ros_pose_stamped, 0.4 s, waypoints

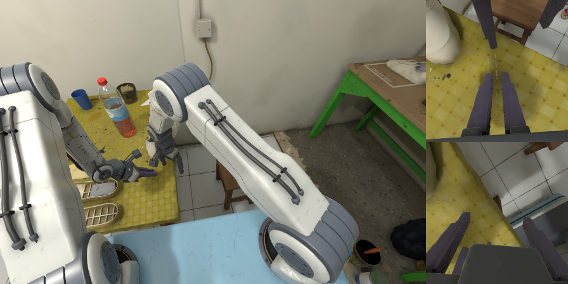R 678 84 40, 0 -1 -100, -60 -80 1, 80. L 667 170 39, 33 -46 -82, -81 -58 0, 12. Camera 234 -13 744, 61 -11 -78, -18 -98 0
right_pose: {position: {x: 0.6784, y: 0.0839, z: 0.0398}, orientation: {x: 0.948, y: -0.318, z: 0.000, w: 0.007}}
right_gripper: {position: 0.0800}
left_pose: {position: {x: 0.6672, y: 0.1698, z: 0.0387}, orientation: {x: 0.849, y: -0.437, z: 0.264, w: 0.134}}
left_gripper: {position: 0.0121}

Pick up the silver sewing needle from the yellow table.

right_pose: {position: {x: 0.6794, y: 0.0841, z: 0.0121}, orientation: {x: 0.948, y: -0.318, z: 0.001, w: 0.007}}
left_pose: {position: {x: 0.6742, y: 0.1603, z: 0.0177}, orientation: {x: 0.849, y: -0.437, z: 0.265, w: 0.133}}
